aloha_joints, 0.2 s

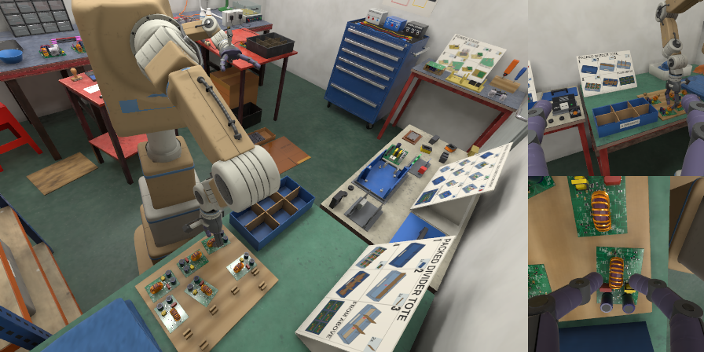R joints 42 74 -126 122 -9 -44 6, 63 -386 53, 0 0 -100, -17 98 0, 26, tips 0 -21 146, 0 21 147. L joints 24 39 -19 102 -66 31 126, 348 106 386, 0 -100 -7, -100 0 -1, 126, tips 0 75 146, 0 -74 147. Torso joints 675. Base. Camera -58 -823 812, 38 59 -71, 89 -43 12
[0.424, 0.682, -0.326, 1.777, -1.155, 0.547, 2.192, 1.00, 0.000, 0.075, 0.146, 0.000, -0.074, 0.147, 0.735, 1.287, -2.206, 2.133, -0.162, -0.764, 0.106, 0.20, 0.000, -0.021, 0.146, 0.000, 0.021, 0.147, 0.675, 0.000, 0.000, 0.000]

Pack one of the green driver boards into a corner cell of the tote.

[0.423, 0.682, -0.325, 1.777, -1.155, 0.547, 2.191, 1.00, 0.000, 0.075, 0.146, 0.000, -0.074, 0.147, 0.724, 1.272, -2.206, 2.115, -0.148, -0.759, 0.103, 0.20, 0.000, -0.022, 0.145, 0.000, 0.021, 0.147, 0.675, 0.000, 0.000, 0.000]
